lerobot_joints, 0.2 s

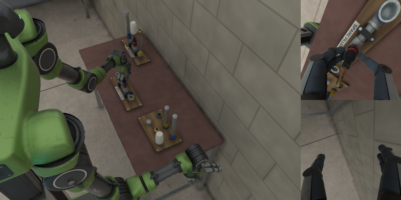R joints 0 8 92 0 -106 9, 582 -235 947, 55 -11 -83, 82 -13 56, 126, tips 0 -75 146, 12 74 147, -12 74 147. L joints 41 26 52 5 -50 170, 498 578 846, -17 -11 -98, 82 53 -20, 33, tips 0 25 145, 12 -24 147, -12 -24 147. Torso joints 771. Base. Camera 154 -593 2129, 26 58 -78, 90 -43 -1
{"right_j1.pos": 0.4, "right_j2.pos": 8.4, "right_j3.pos": 92.0, "right_j4.pos": 0.1, "right_j5.pos": -106.5, "right_j6.pos": 9.1, "right_grip.pos": 100, "right_thumb_x.pos": 0.0, "right_thumb_y.pos": -74.9, "right_thumb_z.pos": 145.6, "right_index_x.pos": 11.5, "right_index_y.pos": 73.7, "right_index_z.pos": 146.7, "right_middle_x.pos": -11.5, "right_middle_y.pos": 73.7, "right_middle_z.pos": 146.7, "left_j1.pos": 40.8, "left_j2.pos": 25.6, "left_j3.pos": 52.1, "left_j4.pos": 5.1, "left_j5.pos": -49.5, "left_j6.pos": 169.9, "left_grip.pos": 26, "left_thumb_x.pos": 0.0, "left_thumb_y.pos": 25.3, "left_thumb_z.pos": 145.4, "left_index_x.pos": 11.5, "left_index_y.pos": -24.3, "left_index_z.pos": 146.6, "left_middle_x.pos": -11.5, "left_middle_y.pos": -24.4, "left_middle_z.pos": 146.6, "t1.pos": 770.6, "forward.pos": 0.0, "left.pos": 0.0, "turn_left.pos": 0.0}

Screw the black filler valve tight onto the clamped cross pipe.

{"right_j1.pos": 0.4, "right_j2.pos": 8.4, "right_j3.pos": 92.0, "right_j4.pos": 0.1, "right_j5.pos": -106.5, "right_j6.pos": 9.1, "right_grip.pos": 100, "right_thumb_x.pos": 0.0, "right_thumb_y.pos": -74.8, "right_thumb_z.pos": 145.6, "right_index_x.pos": 11.5, "right_index_y.pos": 73.6, "right_index_z.pos": 146.8, "right_middle_x.pos": -11.5, "right_middle_y.pos": 73.6, "right_middle_z.pos": 146.8, "left_j1.pos": 40.8, "left_j2.pos": 25.6, "left_j3.pos": 52.1, "left_j4.pos": 5.1, "left_j5.pos": -49.6, "left_j6.pos": 169.7, "left_grip.pos": 19, "left_thumb_x.pos": 0.0, "left_thumb_y.pos": 20.3, "left_thumb_z.pos": 145.4, "left_index_x.pos": 11.5, "left_index_y.pos": -19.3, "left_index_z.pos": 146.7, "left_middle_x.pos": -11.5, "left_middle_y.pos": -19.4, "left_middle_z.pos": 146.6, "t1.pos": 770.6, "forward.pos": 0.0, "left.pos": 0.0, "turn_left.pos": 0.0}
